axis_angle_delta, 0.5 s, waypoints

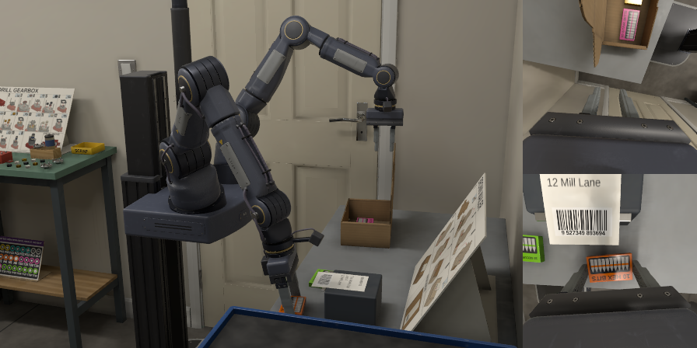R 424 -453 26, 20 3 -98, 13 -99 0, 80. L 521 265 216, 0 1 -100, -99 -12 0, 35. Base. Camera 774 -1660 684, -31 91 -28, 95 32 -3

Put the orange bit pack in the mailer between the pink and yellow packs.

right position: -0.8 4.8 7.9; rotation: -0.38 -0.84 0.38 0.1; gripper: 7.5
left position: -0.1 0.0 0.0; rotation: -0.74 -0.67 0.00 0.1
base: 0.0 0.0 0.0
